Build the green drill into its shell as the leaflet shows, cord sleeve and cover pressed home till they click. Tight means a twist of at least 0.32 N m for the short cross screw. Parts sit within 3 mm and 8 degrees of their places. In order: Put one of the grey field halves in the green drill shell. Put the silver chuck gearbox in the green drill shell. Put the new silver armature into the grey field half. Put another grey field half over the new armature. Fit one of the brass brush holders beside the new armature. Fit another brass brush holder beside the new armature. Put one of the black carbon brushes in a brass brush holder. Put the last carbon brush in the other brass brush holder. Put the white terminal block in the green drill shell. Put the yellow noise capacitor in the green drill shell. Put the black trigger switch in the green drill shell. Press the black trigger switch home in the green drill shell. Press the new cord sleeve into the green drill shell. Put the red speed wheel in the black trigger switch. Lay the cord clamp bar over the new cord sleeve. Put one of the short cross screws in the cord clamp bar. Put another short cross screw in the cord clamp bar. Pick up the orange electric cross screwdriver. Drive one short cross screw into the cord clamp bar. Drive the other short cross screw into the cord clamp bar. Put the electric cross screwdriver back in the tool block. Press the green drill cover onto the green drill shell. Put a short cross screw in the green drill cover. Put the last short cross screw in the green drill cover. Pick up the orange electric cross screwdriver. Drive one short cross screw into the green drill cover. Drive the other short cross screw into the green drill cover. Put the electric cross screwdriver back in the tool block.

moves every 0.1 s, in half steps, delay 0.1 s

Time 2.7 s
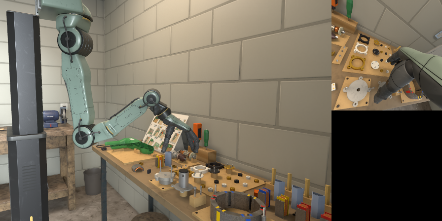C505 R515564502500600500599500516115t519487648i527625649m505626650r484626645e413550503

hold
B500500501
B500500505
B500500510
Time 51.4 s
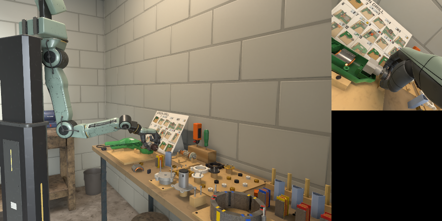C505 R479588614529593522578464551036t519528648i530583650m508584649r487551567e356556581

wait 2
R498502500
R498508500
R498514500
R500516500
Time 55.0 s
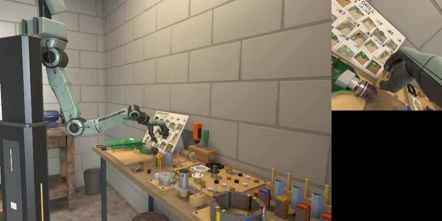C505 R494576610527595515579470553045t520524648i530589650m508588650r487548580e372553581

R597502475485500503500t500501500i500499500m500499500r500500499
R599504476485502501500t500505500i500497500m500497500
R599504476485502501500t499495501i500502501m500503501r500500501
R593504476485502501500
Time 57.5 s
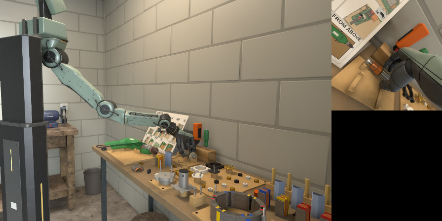C505 R534596600523597495581484556043t519525649i530587650m508588650r487549580e415526581

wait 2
Rt500505500i500495500m500496500
Rt500506500i500494500m500494500
Rt500506500i500493500
Rt500505500i500493500m500494500
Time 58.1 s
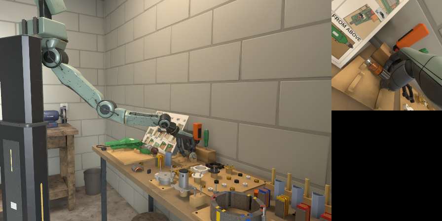C505 R534595600523597495581484556034t519529649i530582650m508583650r487549580e415526581

Rt500500499i500493500m500494500
Ri500498499m500494499
Rt501507499i500495499m500497499
Rt502521495i499491497m500494497r500500497
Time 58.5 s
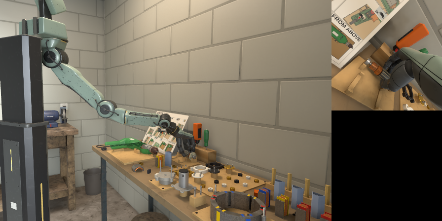C505 R534595600523597495581484556030t519528649i531578650m508578650r487549580e415526581

Rt503532491i498485496m500489495r500500496
Rt503534489i498483495m499486494
Ri498483494r500500497
Rr500500497
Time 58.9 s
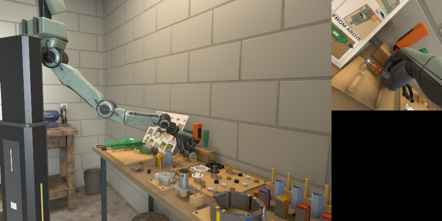C505 R534595600523597495581484556027t519532649i531578650m508578650r487549576e415526581

Rr500500497
Rt504533489r500500497
Rr500501497
hold
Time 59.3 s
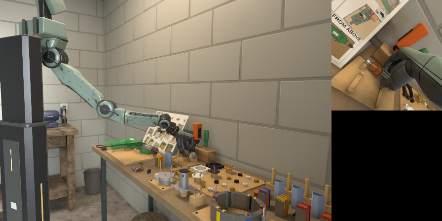C505 R534595600523597495581484556027t519532649i531577650m508577649r487549572e415526581

Rr500501497
R502500502
hold
Rr500502498
hold
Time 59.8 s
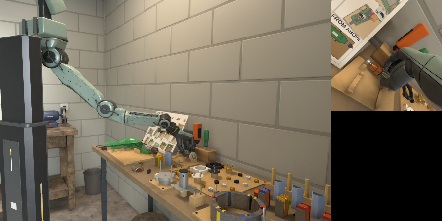C505 R534595600523597495581484556027t519531649i531577650m508577649r487550568e415526581

hold
R500484502
R498466502
R490442508500500500500
R477428514
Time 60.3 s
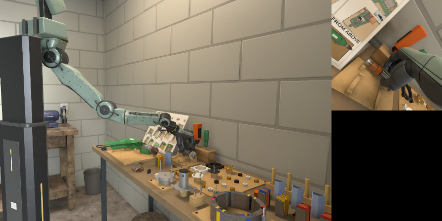C505 R534592600523597495581484556027t519531649i531577650m507577649r487552567e414527582

R461430522498500502500
R446442534497500504500
R434452541497500504500
R427458548497500505500
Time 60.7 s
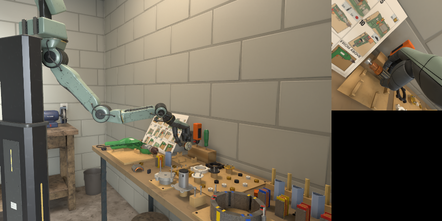C505 R526579605522597494581486556027t519531649i531577650m507577649r487552567e406534584

R418466552
R413478555497500505500
R411490555496498507500
R410498557
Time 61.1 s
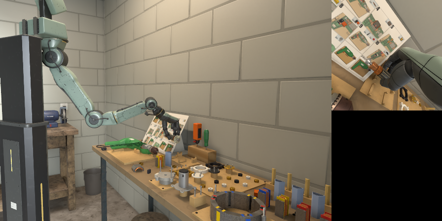C505 R509572616519598492582489556027t519532649i531577650m507577649r487552567e394543588

R410502557497500505500
R410502557496500507500
R410502557497500505500
R410504557497500505500
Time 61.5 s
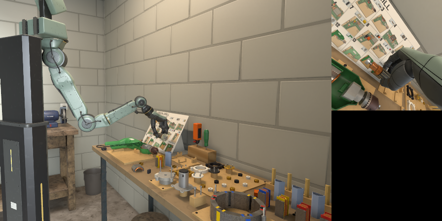C505 R489572628515598489582493557027t519532649i531577650m507577649r487552567e381549592

R410504557497500505500
R410502557499500506500
R418508550499498506500
R437524540497498505500
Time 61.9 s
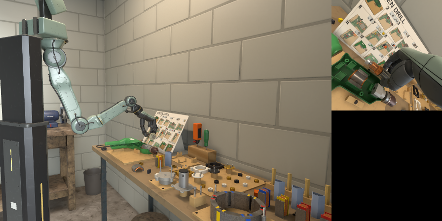C505 R469573641512598487582497557027t519532649i531577650m507577649r487552567e369553594

R457538528
R481540512
R495530503
R500512500
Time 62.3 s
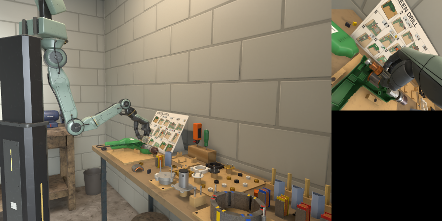C505 R459581647510598486582500557027t519532649i531577650m507577649r487552567e362555593

hold
hold
hold
hold
hold
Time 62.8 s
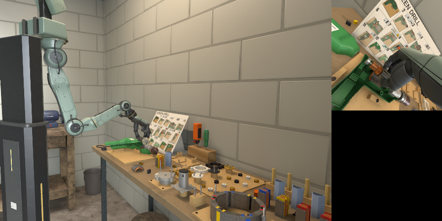C505 R459583647510599486582500558027t519532649i531577650m507577649r487552567e361555593

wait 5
R498504498496504499500t504534488m500488495
R496510497495506497500
R496512499
R498512500498500500500
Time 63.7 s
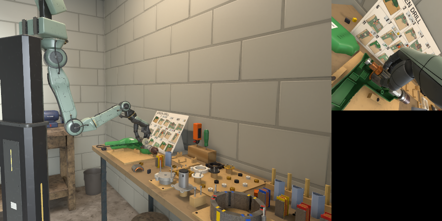C505 R459584646511598484583500556026t520532649i532577650m508577649r487552567e361555593

R500508500
R500506500
hold
Ri497482494
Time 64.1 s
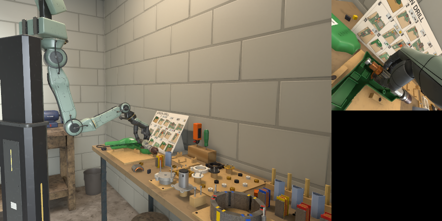C505 R459587646511598483583501556026t520532649i532578650m508578650r487552567e360555593

hold
hold
R500498500
R500500500
hold
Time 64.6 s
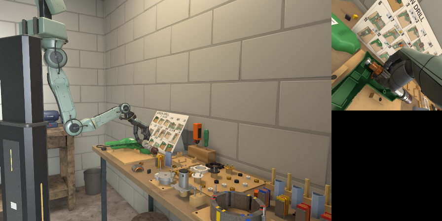C505 R459587646511598483583501556026t520532649i532577650m508578649r487552567e360555593

hold
hold
R500498500t502517496i498491498m500494498
Rt500501500i500499500m500499500
Rt500499500i500501500m500501500
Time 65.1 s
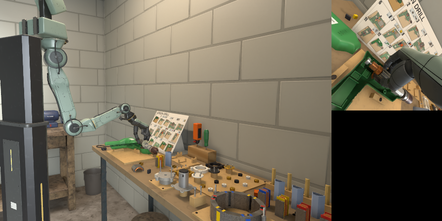C505 R459588646511598483583501556027t520532649i531578650m508578650r487552567e360555592

hold
Rt500498500i500503500m500503500r500499503
Rt500495500i500506500m500506500r500498506
Rt500496500m500506500r500499506
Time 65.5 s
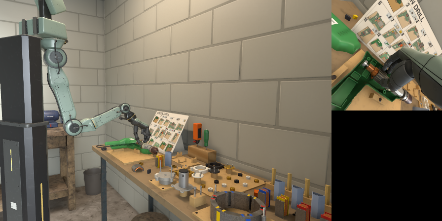C505 R459587646511598483583500556030t520531649i531580650m508580650r487551569e360555593

Ri499504500r500499507
Rr500499506
Rr500498505
Rr500499503
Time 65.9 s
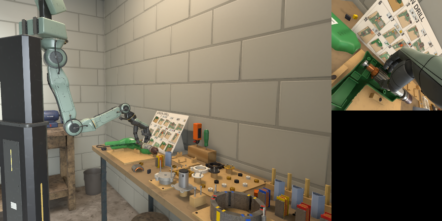C505 R459587646511598483583501556038t519527649i531585650m508585650r487549577e360555593

hold
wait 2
R500484500
R499468496t500499500i500501500m500502500
R501464478502502500500t500495500i500505500m500505500
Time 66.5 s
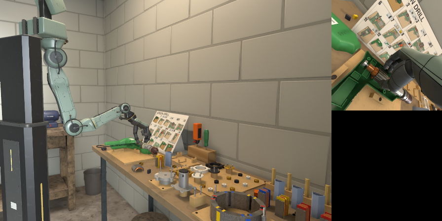C505 R459586646511598483583501556039t519527649i531585650m508585650r487548579e360555593

R502468453504504501500t500492500i500508500m500508500
R503478425504506503500t500490500i500510500m500510500
R504488403504506503500t500490500i500510500m500510500
R506492395505506503500
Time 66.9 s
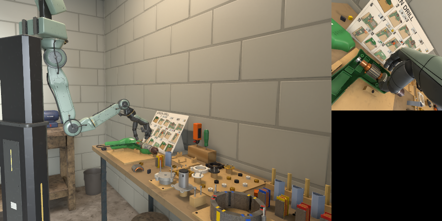C505 R459579637510598485585500553054t519520649i531593650m508593650r487548579e359555590

R504494395505506503500
R504494395505508503500
R504494395505508503500
R506494393505508503500
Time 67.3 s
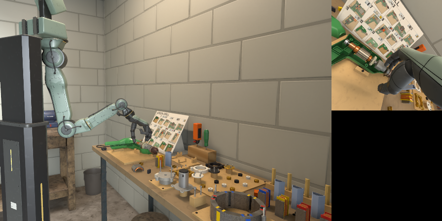C505 R460578613507599490587499549067t519513649i531599650m508599650r487548579e355556584

R506494393504506503500
R506492395504506503500
R504492395505508503500
R506494395505508503500
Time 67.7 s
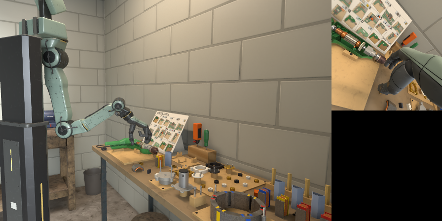C505 R461576590505600494589498545067t519513649i531599650m508600650r487548579e356556580

R506494395504508503500
R505494397504508503500
R504494403504506503500
R503496427504504503500
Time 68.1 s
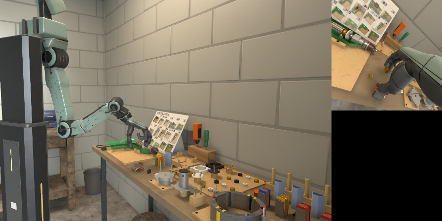C505 R462575566503600499592498539067t519513649i531599650m508600650r487548579e361555575

R501496455
R500498480500502500500
hold
hold
